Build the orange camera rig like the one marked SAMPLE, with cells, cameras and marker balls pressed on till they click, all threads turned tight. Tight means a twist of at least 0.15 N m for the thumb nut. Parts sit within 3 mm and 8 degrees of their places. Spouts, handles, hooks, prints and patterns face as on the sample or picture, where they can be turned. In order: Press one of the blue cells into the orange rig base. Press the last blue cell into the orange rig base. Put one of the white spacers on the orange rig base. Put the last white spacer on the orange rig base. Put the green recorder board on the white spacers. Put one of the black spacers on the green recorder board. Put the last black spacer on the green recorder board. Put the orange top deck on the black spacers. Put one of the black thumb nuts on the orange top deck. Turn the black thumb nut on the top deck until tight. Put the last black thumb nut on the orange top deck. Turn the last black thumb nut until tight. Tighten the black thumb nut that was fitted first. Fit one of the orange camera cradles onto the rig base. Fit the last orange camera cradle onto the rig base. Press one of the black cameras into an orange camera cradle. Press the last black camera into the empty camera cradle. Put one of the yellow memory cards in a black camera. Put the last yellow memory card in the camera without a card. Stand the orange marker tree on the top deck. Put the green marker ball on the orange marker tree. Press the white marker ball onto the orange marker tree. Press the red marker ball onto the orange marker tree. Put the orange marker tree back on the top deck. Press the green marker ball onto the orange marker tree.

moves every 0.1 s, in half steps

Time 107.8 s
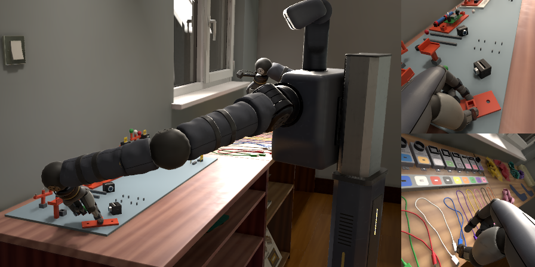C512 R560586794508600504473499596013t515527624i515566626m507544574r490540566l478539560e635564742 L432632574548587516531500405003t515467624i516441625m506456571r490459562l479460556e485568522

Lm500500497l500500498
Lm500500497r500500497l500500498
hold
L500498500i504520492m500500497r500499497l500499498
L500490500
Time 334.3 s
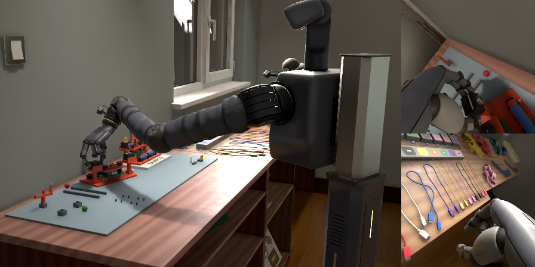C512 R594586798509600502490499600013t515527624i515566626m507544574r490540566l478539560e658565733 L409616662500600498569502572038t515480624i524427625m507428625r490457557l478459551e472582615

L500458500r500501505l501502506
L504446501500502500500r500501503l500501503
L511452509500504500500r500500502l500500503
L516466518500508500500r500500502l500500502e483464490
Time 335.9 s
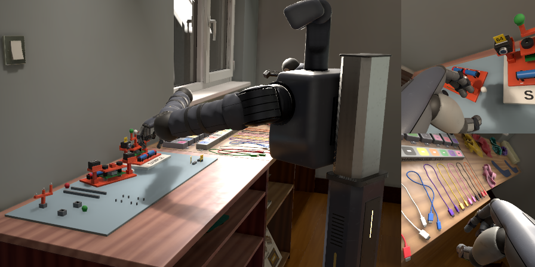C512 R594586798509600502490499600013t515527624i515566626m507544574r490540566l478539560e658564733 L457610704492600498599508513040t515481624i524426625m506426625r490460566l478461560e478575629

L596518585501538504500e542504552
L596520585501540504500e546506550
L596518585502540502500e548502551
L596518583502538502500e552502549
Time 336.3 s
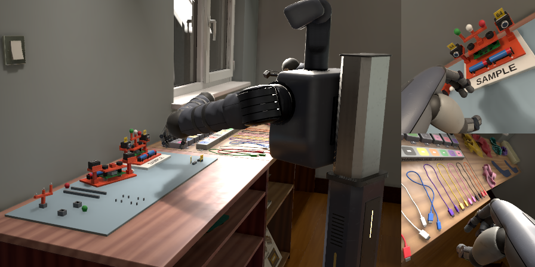C512 R594586798509600502490499600013t515527624i515566626m507544574r490540566l478539560e658564733 L475613721490599500599510488040t515481624i524426625m506426625r490460566l478461560e487576640

L596518583502538502500e554496547
L592520581504538502500e550478549
L581526571504532502500e545470542
L563530555502526502500e540482531
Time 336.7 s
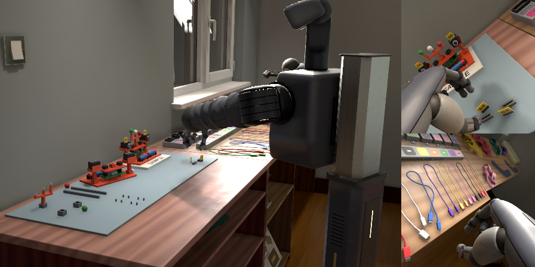C512 R594586798509600502490499600013t515527624i515566626m507544574r490540566l478539560e658565733 L495617738488599504591513462040t515481624i524426625m506426625r490460566l478461560e499572651

L540534535502518500500
L522530519502510500500
L507518507
hold
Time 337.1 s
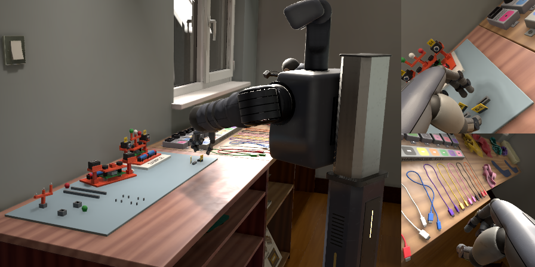C512 R594586798509600502490499600013t515527624i515566626m507544574r490540566l478539560e658565733 L503624745488599506586514452040t515481624i524426625m506426625r490460566l478461560e504573653

hold
L500502500t500499500m500501500
L500508500t500490500i500509500m500509500
L500514500t500488500i500511500m500511500
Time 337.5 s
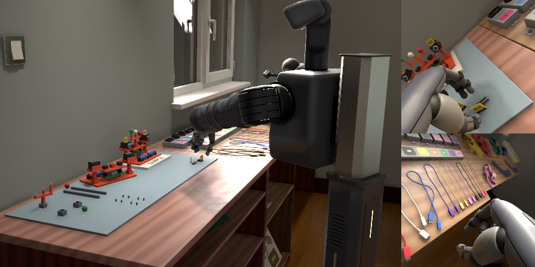C512 R594586798509600502490499600013t515527624i515566626m507544574r490540566l478539560e658565733 L503625745488599506586514452031t515476624i524430625m506431625r490460566l478461560e504574653

L500518500t500489500i500511500m500511500
L500518500t500498500i499501500m500501500
L500516500t501489497i499505499m500505498r500500498l501499498
L500510498t500499500i500501500m499500500r500501500l501500500
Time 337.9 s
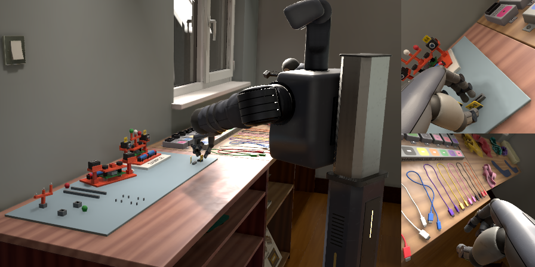C512 R594586798509600502490499600013t515527624i515566626m507544574r490540566l478539560e658565733 L503628746488599507586514452017t515469624i523436625m506437625r490460566l478461559e505576653

L500504498t501491498i499506499m500506499r500500499l500500499
Lt499503502i500500501m500500502r500500501l500500501
Lt500495499i500502500m500503500r500499500
Lt499502502i501500501m500501501r500500501
Lt500498501i500504500m500505500
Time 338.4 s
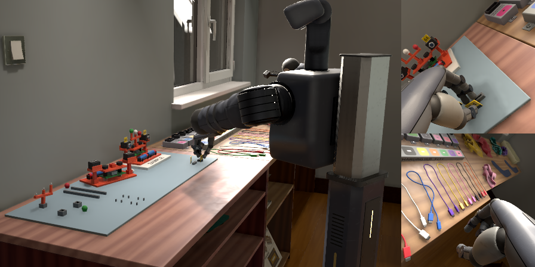C512 R594586798509600502490499600013t515527624i515566626m507544574r490540566l478539560e658565733 L503629745488599507586514452008t515464623i523440625m506441625r490460566l479461559e505576653

Lt500499501i500504500
Lt500495500i500505500m500505500
Lt500495500i500505500m500505500
Lt500495500i500505500m500505500
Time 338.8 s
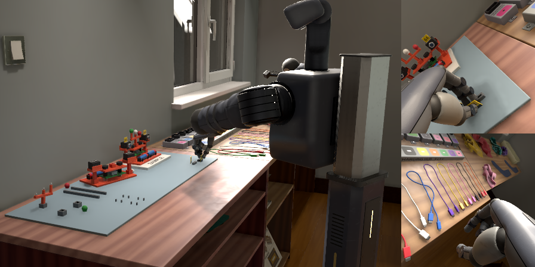C512 R594586798509600502490499600013t515527624i515566626m507544574r490540566l478539560e658565733 L503629745488599507586514452000t515461625i524445626m506446626r490460566l479461559e505576653

Lt500498499i500501499m500501499
Lt501488495i499504498m500504497r500500499l500500499
Lt502479491i498507496m499508495r500500497l500500497
Lt503475489i497511496m499511494l501500497
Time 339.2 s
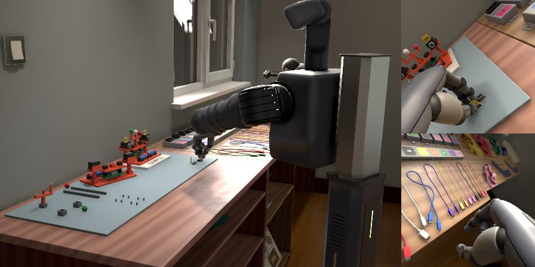C512 R594586798509600502490499600013t515527624i515566626m507544574r490540566l478539560e658565733 L503629745488599507586514452000t515459624i524446625m507447625r490460565l478461558e505576653

Lt502477490r500500497
Lr500500497l501499498
Li498511495l501499498
Lm498511494r500500497l500500498
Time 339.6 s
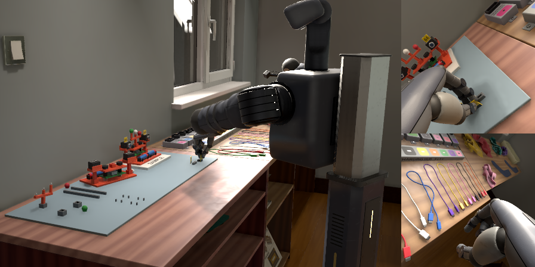C512 R594586798509600502490499600013t515527624i515566626m507544574r490540566l478539560e658565733 L503629745488599507586514452000t515458624i523446625m507447625r490460561l479460555e505576653

Lr500500497l500500498
L500498500
L500488500r500499497l500499498
L498474500
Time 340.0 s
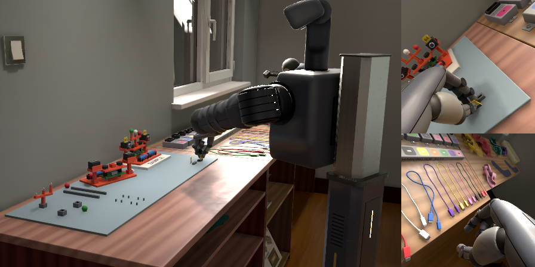C512 R594586798509600502490499600013t515527624i515566626m507544574r490540566l478539560e658565733 L503628746488599507586514452000t515458624i524447625m506447625r490460558l479460553e505576653

L495454495
L487438488500502500500t503478490r500499499l500499499
L467430474500504498500e443458476
L443436456500506498500e421456457
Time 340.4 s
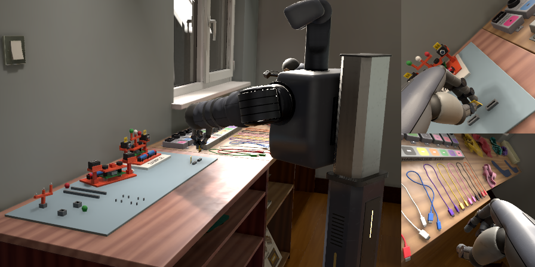C512 R594586798509600502490499600013t515527624i515566626m507544574r490540566l478539560e658565733 L500616743488599507586514450000t515458624i524447625m506447625r490459557l478459552e498570651

L419444439498508498500r499499499
L405452425498510498500
L396456418498512498500
L394462416499512496500e417482396
